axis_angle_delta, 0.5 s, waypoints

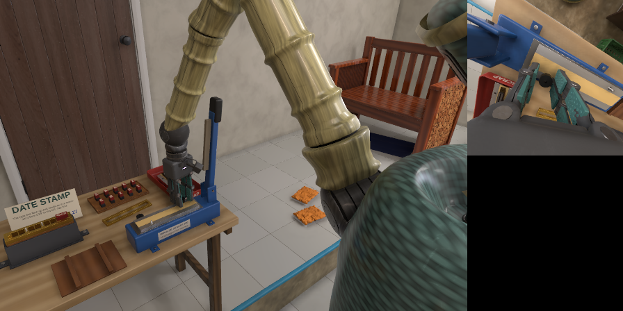R 427 -625 94, -2 0 -100, 78 62 -2, 32. Base. Camera 415 259 695, -16 -87 -46, -98 18 0

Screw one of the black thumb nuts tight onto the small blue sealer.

position: 0.0 -0.1 0.0; rotation: -0.02 -0.01 -1.00 20.2; gripper: 1.3
base: 0.0 0.0 0.0
